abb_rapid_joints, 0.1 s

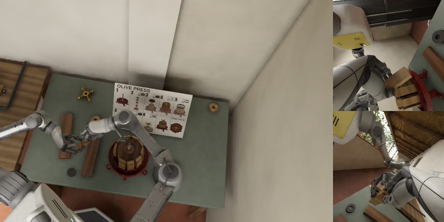R joints 81 18 -85 74 -25 61 91, 438 211 273, -37 30 -88, -59 66 47, 5, tips 16 37 134, 26 57 136, 7 58 135, -11 43 65. L joints -10 64 6 134 128 -60 -131, 406 238 219, 60 -66 -45, 71 70 -8, 30, tips 15 -27 134, 26 -73 136, 7 -74 136, -11 -46 60. Torso joints 761. Base. Camera 110 -270 1769, 41 16 -90, 56 -82 11
T_ROB_R: MoveAbsJ [81.4,18.2,-85.1,73.8,-25.3,60.7,91.2], vmax, fine, tool0;
T_ROB_R: g_MoveTo 5.0;
T_ROB_R: Set_thumb [16.2,36.6,134.3];
T_ROB_R: Set_index [26.3,57.3,136.2];
T_ROB_R: Set_middle [7.2,58.2,135.2];
T_ROB_R: Set_ring [-10.8,43.5,65.4];
T_ROB_L: MoveAbsJ [-9.9,64.3,5.5,134.3,127.7,-60.2,-130.8], vmax, fine, tool0;
T_ROB_L: g_MoveTo 29.7;
T_ROB_L: Set_thumb [14.8,-27.4,134.0];
T_ROB_L: Set_index [25.8,-73.1,135.6];
T_ROB_L: Set_middle [7.1,-73.6,135.8];
T_ROB_L: Set_ring [-10.7,-46.2,60.0];
Set_torso [761.2];
Set_base [0.0,0.0,0.0];

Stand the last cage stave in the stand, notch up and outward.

T_ROB_R: MoveAbsJ [81.4,18.3,-85.1,73.8,-25.3,60.7,91.1], vmax, fine, tool0;
T_ROB_R: g_MoveTo 0.0;
T_ROB_R: Set_thumb [18.0,54.2,128.5];
T_ROB_R: Set_index [22.9,46.8,132.1];
T_ROB_R: Set_middle [6.3,50.5,131.3];
T_ROB_R: Set_ring [-10.8,44.5,63.2];
T_ROB_L: MoveAbsJ [-9.9,64.3,5.6,134.3,127.8,-60.2,-130.9], vmax, fine, tool0;
T_ROB_L: g_MoveTo 30.3;
T_ROB_L: Set_thumb [14.8,-26.7,133.9];
T_ROB_L: Set_index [25.9,-73.7,135.4];
T_ROB_L: Set_middle [5.7,-73.2,135.5];
T_ROB_L: Set_ring [-10.7,-45.7,60.3];
